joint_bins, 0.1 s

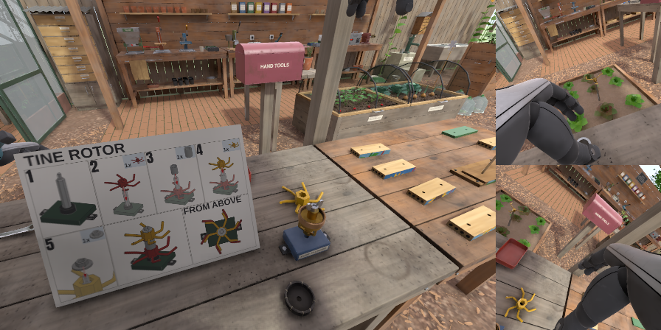R joints 132 26 -58 67 73 -115 37, 531 -207 476, 0 1 -100, 100 0 0, 96, tips 15 -12 123, 21 106 124, 4 106 125. L joints 91 58 -73 52 93 -51 20, 679 492 112, 18 -39 -90, -92 -39 -2, 52, tips 15 -13 124, 21 -80 126, 4 -80 125. Torso joints 249. Base. Head -4 35. Camera 182 -8 460, 82 -5 -57, -6 -100 0

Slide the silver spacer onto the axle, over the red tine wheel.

127 129 128 127 128 129 126 255 128 128 128 128 128 128 128 128 128 129 126 127 127 127 128 129 138 128 128 128 128 128 128 128 128 128 128 127 129 128 128 128
